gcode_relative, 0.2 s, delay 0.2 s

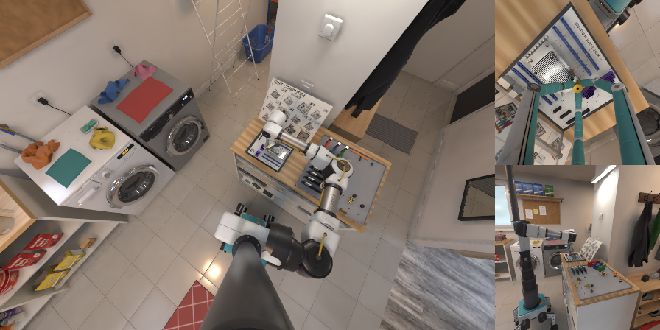R 561 70 80, 0 0 -100, -14 99 0, 13, tips 0 -12 199, 12 4 199, -10 9 199. Base. Camera 37 15 1062, 33 14 -93, 37 -93 0

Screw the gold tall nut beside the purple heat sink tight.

G91 G1 X0.0 Y0.0 Z0.0 A0.0 B0.1 C-1.6 S13.3
